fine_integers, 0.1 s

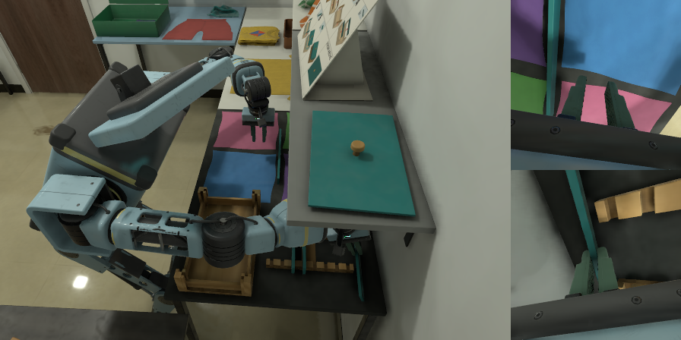R 754 -101 24, 40 0 -92, -92 -1 -40, 7. L 416 293 99, 0 1 -100, -100 -5 0, 26. Base. Camera 563 -700 910, -12 71 -70, 99 14 -3
75443,-10059,2450,-20092,19802,-4144,684,41589,29344,9885,-22702,21624,122,2584,0,0,0

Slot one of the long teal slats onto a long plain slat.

75443,-10059,2649,-20095,19806,-4143,0,41592,29346,9883,-22702,21624,122,2584,3,0,0
